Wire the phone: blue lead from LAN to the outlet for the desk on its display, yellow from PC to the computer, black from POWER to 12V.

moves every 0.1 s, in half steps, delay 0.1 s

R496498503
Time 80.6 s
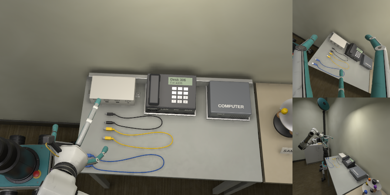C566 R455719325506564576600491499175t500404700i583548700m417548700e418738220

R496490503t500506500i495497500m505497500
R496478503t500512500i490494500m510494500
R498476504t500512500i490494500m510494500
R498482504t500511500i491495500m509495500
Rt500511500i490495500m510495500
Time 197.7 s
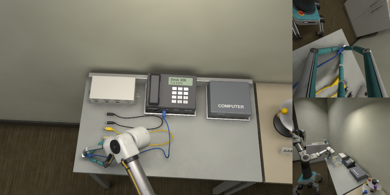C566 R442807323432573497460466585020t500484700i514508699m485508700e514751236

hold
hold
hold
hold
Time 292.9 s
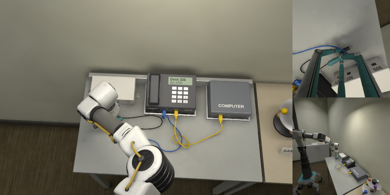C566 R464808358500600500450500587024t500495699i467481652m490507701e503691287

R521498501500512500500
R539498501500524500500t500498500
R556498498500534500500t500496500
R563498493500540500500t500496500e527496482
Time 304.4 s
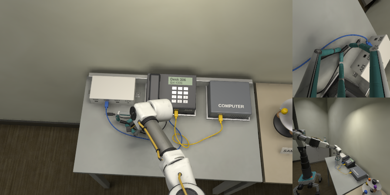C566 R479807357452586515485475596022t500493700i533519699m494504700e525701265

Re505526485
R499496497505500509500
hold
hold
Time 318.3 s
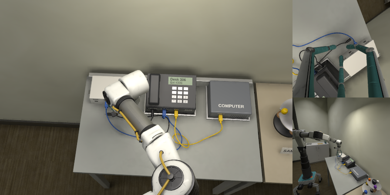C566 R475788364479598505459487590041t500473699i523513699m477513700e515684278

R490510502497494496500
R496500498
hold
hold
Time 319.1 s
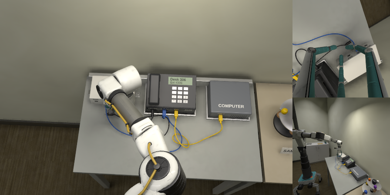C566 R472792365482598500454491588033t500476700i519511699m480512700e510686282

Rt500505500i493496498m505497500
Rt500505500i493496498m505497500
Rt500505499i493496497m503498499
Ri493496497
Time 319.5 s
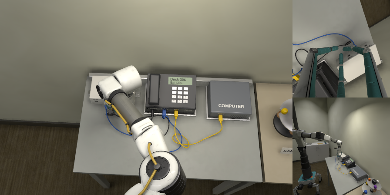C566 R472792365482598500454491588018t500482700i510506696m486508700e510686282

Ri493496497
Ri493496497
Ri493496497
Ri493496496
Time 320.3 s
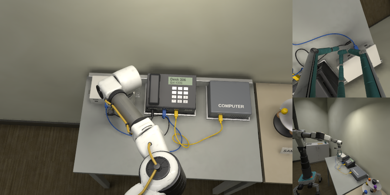C566 R472792365482598501454491588013t500485699i492496687m487507699e510686282

R479518501505524485500i492495494e483486512
R473526500507530481500i492495494e479492516
R471530504508532479500i492495493e469494523
R469538505508532479500i492496493e463506527
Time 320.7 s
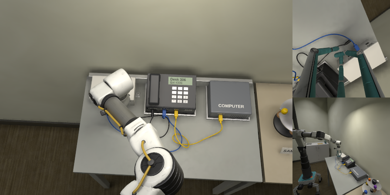C566 R470795366491599505466492594022t500485699i481489679m487507699e508684284

R468542507506526483500i493496494
R472548507i495497494
R477548507503508495500
R481540507i498499496
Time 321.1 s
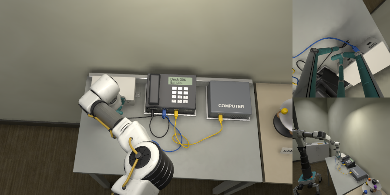C566 R466803368500600508478492597028t500485699i473484671m487507699e502685288

R486530502i498499496
hold
Ri499499496
Ri499499496
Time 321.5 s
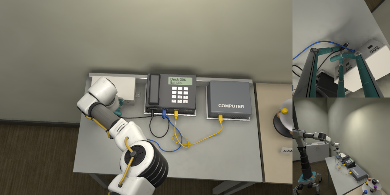C566 R464808368501600509479492597030t500485699i471483666m487507699e499689290

hold
Ri499500496
Rt500504501i499500496m505498501
Ri499500496
Rt500505500i499499496m505497500
Rt500506499i499499496m504497499
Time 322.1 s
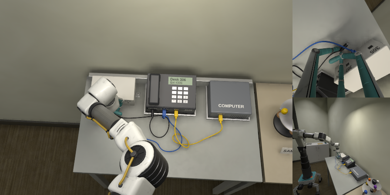C566 R464808368501600509479492597027t500488700i469482659m490506700e499690290

Ri499499496
Rt500505500i499500496m504497499
Rt500506499i499500496m506495498
Rt500507499m506494498
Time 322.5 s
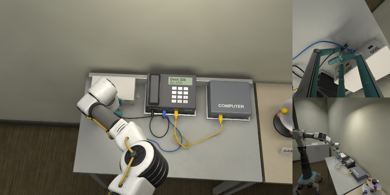C566 R464808368501600509479492597024t500492700i468481654m492506700e499690290

Rt500507498m506492498
Rm505491498
Rt500507497m505489497
hold
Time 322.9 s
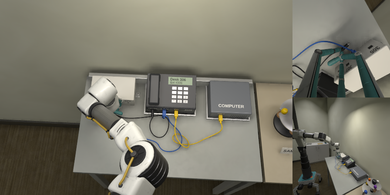C566 R464808368501600509479492597023t500493700i467481651m493506701e499690289

hold
hold
R506498492500502500500
R518498482500506500500
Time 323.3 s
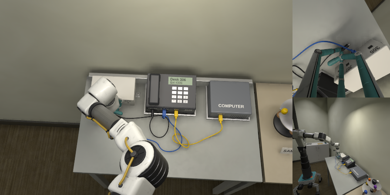C566 R464808368501600509479492597023t500493700i467481651m493505701e499690290

R532496471500510500500
R540496462499514502500e542486473
R548496456499516502500
R548496456499516502500
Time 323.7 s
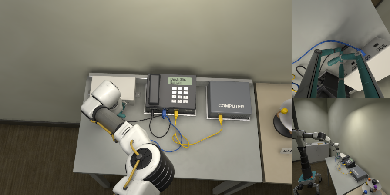C566 R469808365501600509483492598023t500494700i467481651m493505701e503688287

R545496462500514500500
R538498467500512500500
R523498480
R510498489
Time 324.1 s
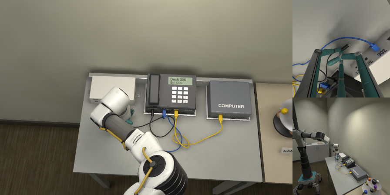C566 R477807358501600509492492599022t500494700i467481651m493505701e511686282

hold
hold
hold
Rt500497499i505503507m495503499
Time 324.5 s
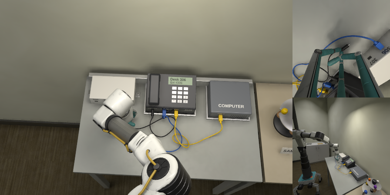C566 R478808357501600508493492599022t500494700i467481651m493505701e512686281

Rm496502499
Rt500497499i505503507m496502499
Rt500495500i503501505m495503501
Rt500494500i502501504m496502500
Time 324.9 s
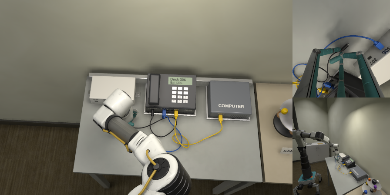C566 R478808357501600508493492599024t500491699i472484658m489507700e512686281

Rt500493501i501501504
Ri501501504
Ri501501504
Ri501501504
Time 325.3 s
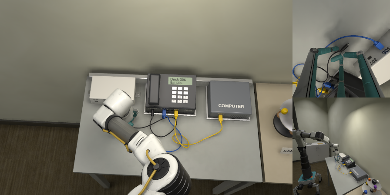C566 R478808357501600508493492599030t500483700i475486665m485509700e512686281

Ri501501504
Ri502501504
Ri502501504
Ri502501504
hold
R498490499i501500502
R498480499
R499470497498494504500
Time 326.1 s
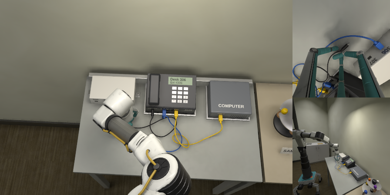C566 R478807357501600508493492599027t500482700i478488673m485509700e512686281

R504464497495484506500
R505466498492476512500
R507470499490474511500e504496495
R505478498493480510500e503500499
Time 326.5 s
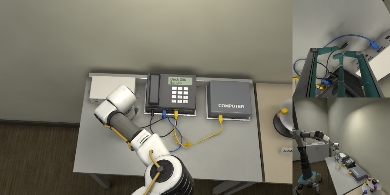C566 R479802357496600506485494599027t500482700i478487674m485509700e514684279

hold
hold
hold
hold
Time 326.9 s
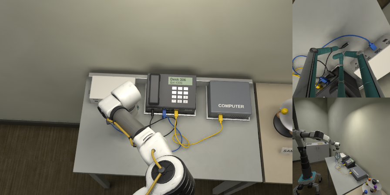C566 R479800357492600503478496597027t500482700i478487674m485509700e514684279

hold
Rt500502500i508504506m502499500
hold
Ri508505506
Ri508505506
Ri508505506
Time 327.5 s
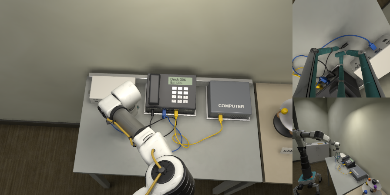C566 R479800357492600503478496597019t500484700i486492680m487508700e514683279

Ri508505505
Ri509505505
Ri509505505
Ri509505505
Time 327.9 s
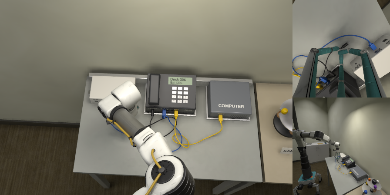C566 R479800357492600503478496597011t500484700i496498687m487508700e514683279

Ri509505504
Ri509505504
Ri509506504
Ri509506503
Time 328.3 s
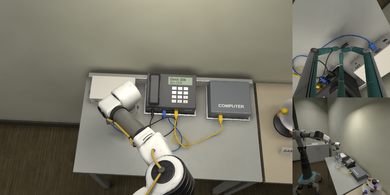C566 R479800357492600503478496597014t500484700i508504693m487508700e514683279

Ri510506503
Ri510505503
Ri510505503
Ri510506502
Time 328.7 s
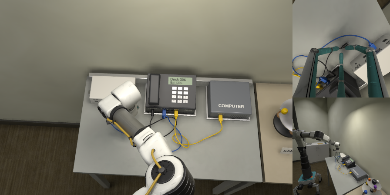C566 R479800357492600503478496597023t500484700i520512697m487508700e514683279

Ri509506502
hold
Ri503502500
hold
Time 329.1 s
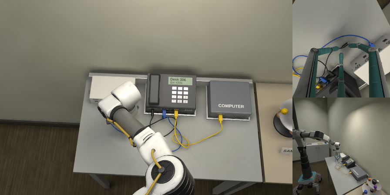C566 R479800357492600503478496597032t500484700i531519700m487508700e514683279

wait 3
R496510503498488499500
R494522504498478499500e483520512
R494532504498478499500e480524515
R495532502500484500500
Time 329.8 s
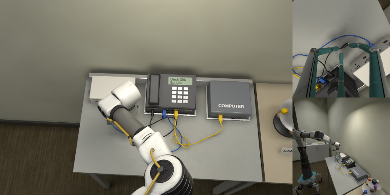C566 R479802357492600502473496596033t500484700i532519699m487508700e513685280

R496526500501490498500
R498518499
R500510500
R498508499
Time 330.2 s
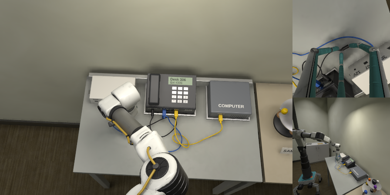C566 R479807358493600501466497594033t500484700i532519699m487508700e511688281

hold
Ri499499501
R498502499500500500500i499498501
Ri499498501
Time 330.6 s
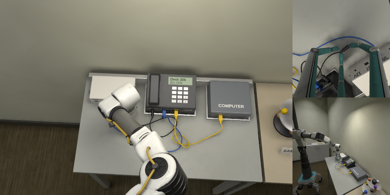C566 R479808358493600501466497594033t500484700i533519699m487508700e510688282

hold
Ri498498499
Rt500507500i498499499m507496500
Ri498500498
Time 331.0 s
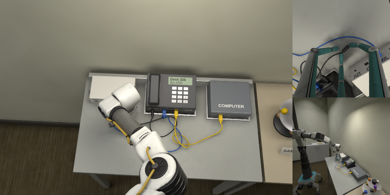C566 R479808358493600501466496594033t500484700i533518700m487508700e510689282

Rt500507500i500502499m506496500
Ri501503499
Rt500502500i502502501
Ri501500501m501499500
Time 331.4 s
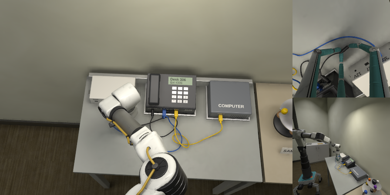C566 R479808358493600501466496594022t500493700i532519698m494504700e510689282

Rm502499499
hold
hold
Rm500499500
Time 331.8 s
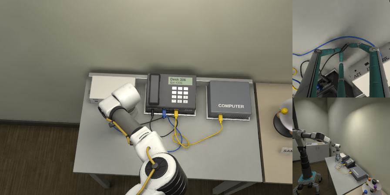C566 R479808358493600501466497594021t500493700i533519699m495503699e510689282

Rm499500500
hold
hold
hold
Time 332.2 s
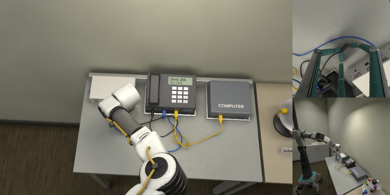C566 R479808358493600501466497594022t500493700i533519699m494503699e510689282

hold
R499494497503498508500
R500494496507498514500
R503494493510496520500
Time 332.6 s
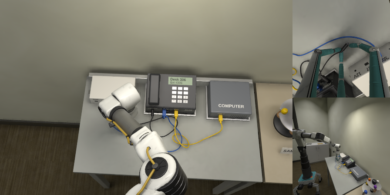C566 R478808358492600501465496594022t500493700i533519699m494503699e511689281

R505494494511496523500
R505494494510494525500
R503496495510494525500
R503496495510494525500
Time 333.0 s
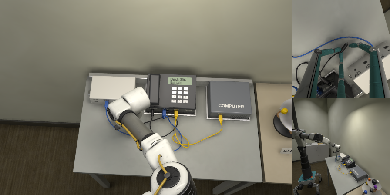C566 R479807357480598506464487592022t500493700i533519699m494503699e517691276

R504496495510494525500
R503496495510492525500
R503496495510492525500
R504498495510492525500
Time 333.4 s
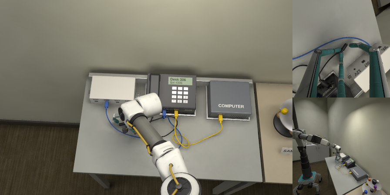C566 R478807357466593511463476590022t500493700i533519699m494503699e522695270

R503498495508490524500
R504498495508490526500e504536487
R502498496506490525500
R503498499505490527500
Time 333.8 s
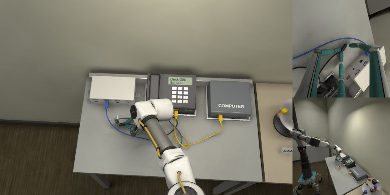C566 R478807357452587513463467587022t500493700i533519699m494503699e525701266

R502498496504490524500
R499498497503492517500
R497496496502496510500
hold
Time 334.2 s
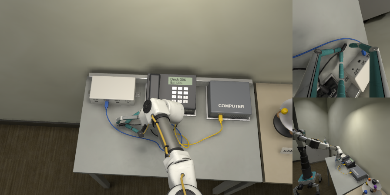C566 R479806356440579512463460584022t500493700i533519699m494503699e524706265

hold
hold
R498498499504492500500
R498498499509484500500
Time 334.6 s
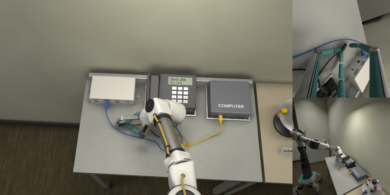C566 R478806356439578512463458583022t500493700i533519699m494503699e524707265

R498498499513478500500
R499498497513478500500
R500498496512484499500
hold
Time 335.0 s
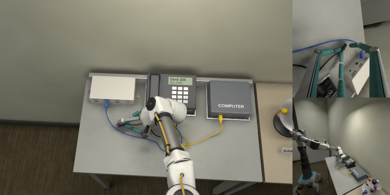C566 R478806356437577510454453576022t500493700i533519699m494503699e522709266

hold
hold
R496498498
hold
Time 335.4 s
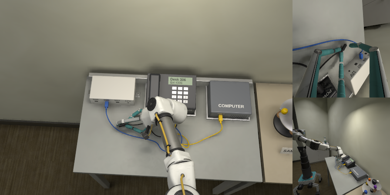C566 R479806356437577510452452573022t500493700i533519699m494503699e523709265

hold
Ri496497500
Ri497498501
Ri497498501
Ri497498501
